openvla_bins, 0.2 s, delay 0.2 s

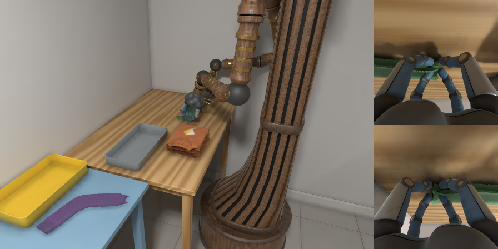R 112 -166 1932, -28 80 53, -87 2 -49, 32, tips 0 -26 178, 26 0 179, 0 26 178, -27 0 179. L 15 -46 1701, -29 80 53, 39 61 -69, 26, tips 0 24 176, 21 1 176, -1 -22 175, -21 0 175. Base. Camera 1580, 2 -88 -47

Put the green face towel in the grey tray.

127 128 128 130 126 132 6 128 135 124 119 128 123 129 119 123 137 128 123 127 128 129 129 126 132 33 128 126 128 126 128 129 128 130 128 130 128 128 128 128 128
